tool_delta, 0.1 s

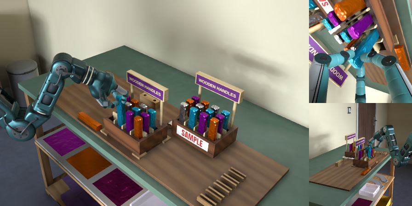R -118 642 997, 40 82 41, -91 28 32, 20, tips 0 -22 152, 8 4 150, -21 12 152. Base. Camera 834, 1 55 84, 100 -2 0

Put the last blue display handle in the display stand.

R501501502500500500485t499514494i500499500m514485491 B500500500
